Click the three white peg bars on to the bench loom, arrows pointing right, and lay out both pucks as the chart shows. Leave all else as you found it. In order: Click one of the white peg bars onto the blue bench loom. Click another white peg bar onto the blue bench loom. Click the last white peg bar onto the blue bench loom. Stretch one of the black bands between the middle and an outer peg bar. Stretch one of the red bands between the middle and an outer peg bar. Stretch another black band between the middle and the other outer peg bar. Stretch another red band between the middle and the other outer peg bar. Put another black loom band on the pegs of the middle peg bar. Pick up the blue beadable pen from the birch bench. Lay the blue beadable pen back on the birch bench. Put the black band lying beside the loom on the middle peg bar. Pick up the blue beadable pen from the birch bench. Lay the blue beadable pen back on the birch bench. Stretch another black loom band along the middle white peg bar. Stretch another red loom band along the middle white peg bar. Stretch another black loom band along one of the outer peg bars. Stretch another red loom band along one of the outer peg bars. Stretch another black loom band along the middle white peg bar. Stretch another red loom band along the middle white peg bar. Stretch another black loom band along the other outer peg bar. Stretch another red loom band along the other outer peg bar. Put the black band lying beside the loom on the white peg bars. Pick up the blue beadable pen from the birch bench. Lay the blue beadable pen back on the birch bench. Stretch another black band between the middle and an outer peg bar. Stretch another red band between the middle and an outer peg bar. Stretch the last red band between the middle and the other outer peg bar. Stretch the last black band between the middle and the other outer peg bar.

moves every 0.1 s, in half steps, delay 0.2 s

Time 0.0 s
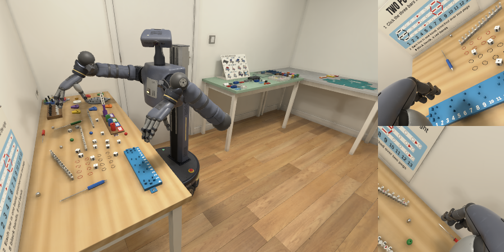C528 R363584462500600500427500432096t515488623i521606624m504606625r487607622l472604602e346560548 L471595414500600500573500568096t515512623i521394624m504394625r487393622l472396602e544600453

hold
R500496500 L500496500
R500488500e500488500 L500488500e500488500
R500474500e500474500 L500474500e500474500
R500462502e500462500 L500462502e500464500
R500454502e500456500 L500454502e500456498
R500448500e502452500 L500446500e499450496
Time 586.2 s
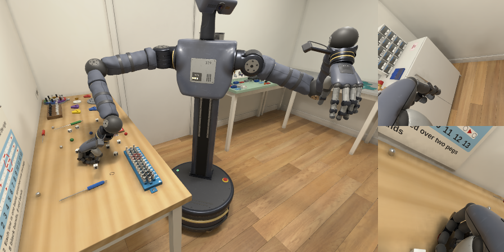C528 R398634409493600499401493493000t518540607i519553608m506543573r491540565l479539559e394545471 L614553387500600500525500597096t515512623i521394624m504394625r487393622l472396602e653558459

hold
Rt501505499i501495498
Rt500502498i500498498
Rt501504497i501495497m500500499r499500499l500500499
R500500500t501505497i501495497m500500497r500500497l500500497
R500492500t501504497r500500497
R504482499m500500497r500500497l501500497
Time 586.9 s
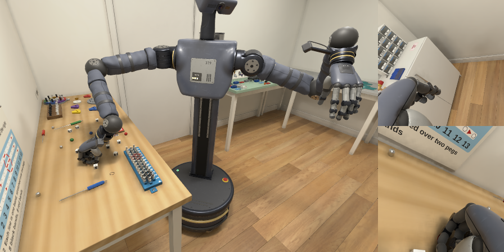C528 R398634409493600499401493493000t517542607i520552608m506543574r490540565l479539559e394545471 L614553387500600500525500597096t515512623i521394624m504394625r487393622l472396602e653558459

R508472501t501504498m500500497r500500497l501501498
R516460499m500500497l500501498
R524452500i500496498m500500497r500501498
R540452499e504482489
R552458497e510484478
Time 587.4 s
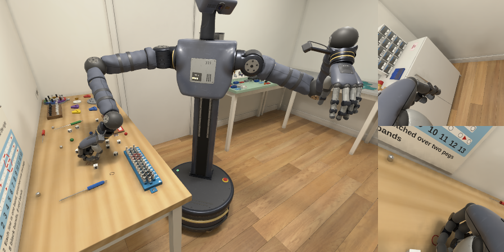C528 R400627409493600499401493493000t517541607i520552608m507544568r490540561l479540555e393542472 L614553387500600500525500597096t515512623i521394624m504394625r487393622l472396602e653558459

R552468497i501497498m500500501e512490475
R540478499t501503498r500500501e511496480
R520488500e506498489
Ri500497498
Rt500503498i500498498
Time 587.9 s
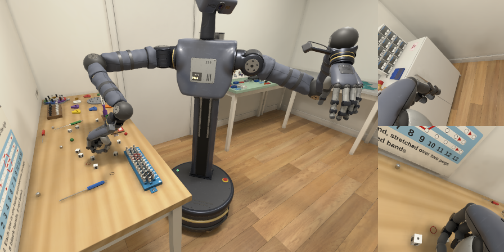C528 R412618408493600499401493493000t517541607i519552608m507544568r490541560l479540555e395539468 L614553387500600500525500597096t515512623i521394624m504394625r487393622l472396602e653558459

R500500500
Rt500502498
R496502501t500500499i500500499m500500501r500500501l500500501
R490506500t500496500i500504500m500499503r500500502l501499502
R482510501t500494500i499507500m500500505r500498503l501498503
R478512502m500500505r500499503l501499503
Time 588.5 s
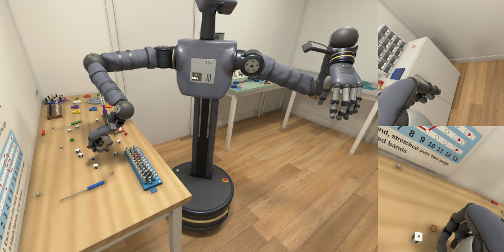C528 R411618408493600499401493493000t517540606i519554607m507543569r490541562l479540556e395539469 L614553387500600500525500597096t515512623i521394624m504394625r487393622l472396602e653558459

R476514502m500500502l500500502
R474514501m500500501r500500502
R474514501r500500502l500500501
R474512501500500502500l500500501
R476514500t500501500
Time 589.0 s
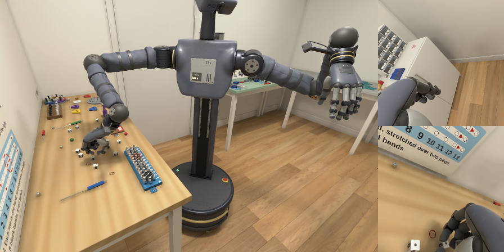C528 R406622409493600499400493493001t517535606i518559608m507543574r491540565l479539559e394540471 L614553387500600500525500597096t515512623i521394624m504394625r487393622l472396602e653558459

R476514502
R476516502
R480520502
R490522500e502504498
R496520501e504502491
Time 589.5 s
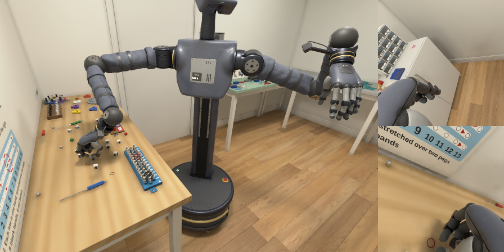C528 R399626409492600499401492493000t517536606i518559608m507543574r491540566l479539560e393542473 L614553387500600500525500597096t515512623i521394624m504394625r487393622l472396602e653558459

hold
hold
R502500500
hold
hold
R500504500
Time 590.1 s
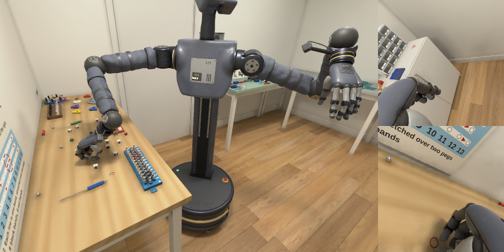C528 R398629409492600499401492493000t517536606i518559608m507543574r491540566l479539560e394542472 L614553387500600500525500597096t515512623i521394624m504394625r487393622l472396602e653558459

R500510500500500498500
R500516500
R498518500500502498500
R500518500
R500514498
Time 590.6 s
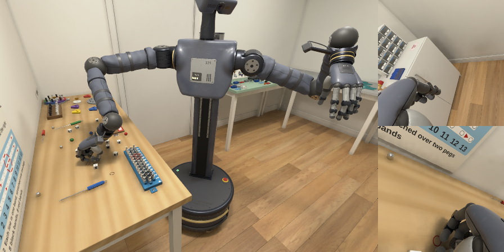C528 R398632409493600499400493494000t517536606i518559608m507543574r491540566l479539560e394544472 L614553387500600500525500597096t515512623i521394624m504394625r487393622l472396602e653558459

R500510500
R500506500
R500504500
hold
Rt501500500r499501499
Ri501499499m500500498r500500498l500501498
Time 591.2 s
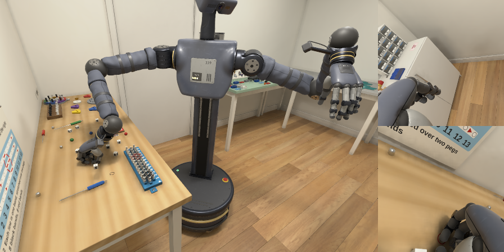C528 R398634409493600499400493494000t517537605i518559607m507543574r490540566l479539559e395545471 L614553387500600500525500597096t515512623i521394624m504394625r487393622l472396602e653558459

Rt501501500i501498499m500500497r500500497l501500497
Ri500497499m500500497r500500497l501500497
Rt501502500m500500497r500500497l501500497
Ri500498500m500500497r500500497
Ri500498500m500500497r500500497l500500498
Rt500501500m500500497l500501498
Rt500502500i500498500m500500497r500501498
R500500500l500501499
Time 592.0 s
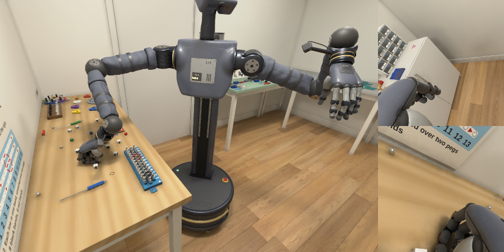C528 R398635409493600499400493494000t518539605i519555606m507543567r490540560l479540554e395545471 L614553387500600500525500597096t515512623i521394624m504394625r487393622l472396602e653558459

Ri500498500m500501498l500501499
Rt500502500r499501499l500501499
R500500500502498502500
Ri500498500r500501499
R500500500500500500500i500498499r500501499
Rt500502499
hold
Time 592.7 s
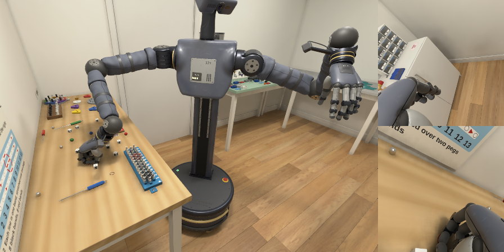C528 R398635409493600500400493493000t518541605i519553607m507544564r490542558l479541552e395545471 L614553387500600500525500597096t515512623i521394624m504394625r487393622l472396602e653558459

R500498500t500501500i500498500
R500492500m500500501
R500484500i500499500r500500501l500500501
R502476502i500498499l500499501
R508464501m500500501r500500501
R514456499r500500501
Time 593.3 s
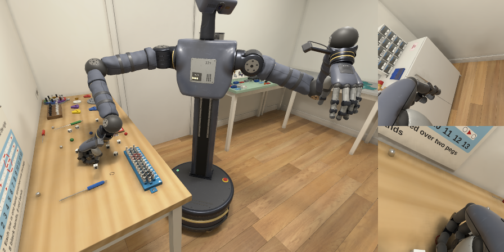C528 R398633409493600499400493493000t518541605i519553607m507544565r490542558l478541552e394544471 L614553387500600500525500597096t515512623i521394624m504394625r487393622l472396602e653558459

R526452497i500499500m500500502l501500501
R535454500r500500501
R536462499e504484489
R530474499e506488487
R516486499e504494491
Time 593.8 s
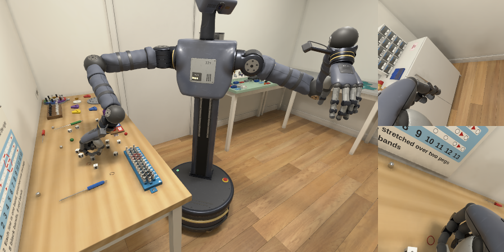C528 R404621409493600499400493493000t518541606i519553608m507544567r490542560l479541554e394540472 L614553387500600500525500597096t515512623i521394624m504394625r487393622l472396602e653558459

Re502500498
R500500500
Rr500499501l500500501
hold
hold
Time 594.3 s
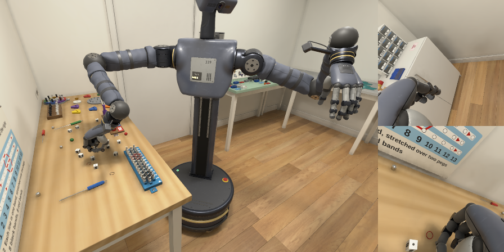C528 R407618409493600500400493493000t518541606i519553608m507544567r490541560l479540555e394539471 L613553387500600500525500597096t515512623i521394624m504394625r487393622l472396602e653558460

R496504501m499500501
R492508501t500499500i500501499m499500502r500500502l500500501
R486512501t500496501i500504500r500499504l501498503
R482514501t500496501m500500502r500499505l500499504
R480516502m500500502r500500502l500499503
R478516502m500500502r500500502
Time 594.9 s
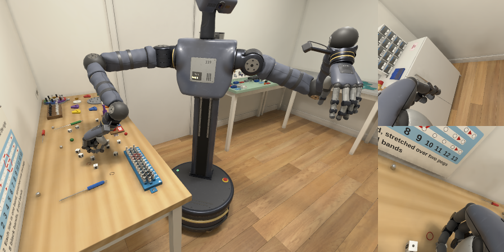C528 R405620409493600500400493493000t518539606i519556607m506544569r490540564l479539557e394540471 L614553387500600500525500597096t515512623i521394624m504394625r487393622l472396602e653558460

R478516502m500500502
R480518502m500500502
R482520501m500500502
R486522501m500500502
R490524500
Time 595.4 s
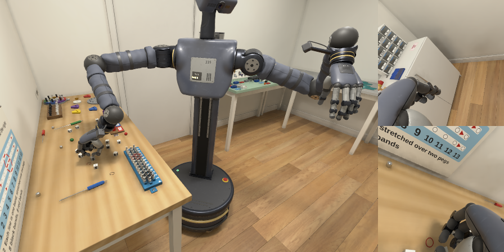C528 R400625409493600500400493493000t518537607i519557608m506544572r490540566l478539559e393542473 L614553387500600500525500597096t515512623i521394624m504394625r487393622l472396602e653558460

R498522500m500500501e503504493
R500512500
hold
hold
hold
